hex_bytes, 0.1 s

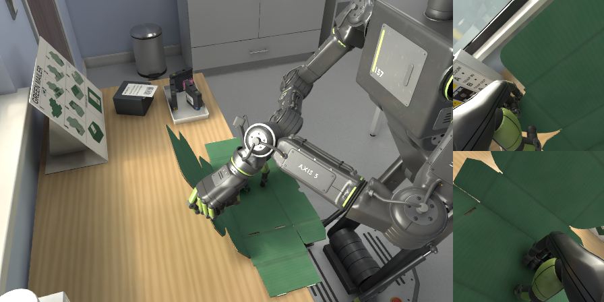R 61 824 772, -1 100 -4, -96 -2 -29, 33, tips 15 9 124, 21 57 124, 4 58 124, -12 57 122, -28 59 109. L -33 678 561, 1 100 0, 95 -1 30, 24, tips 16 -20 106, 16 -74 108, 6 -43 73, -10 -40 66, -22 -39 60. Base. Camera 1641, -1 66 75, 100 1 0

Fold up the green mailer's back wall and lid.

7FC7FA8036E97FD7F3CD68068647F47FF8107F88008267F68008008008008008008018CF7B2800800800C6D800800800800800800800800800800800800800800800800800800
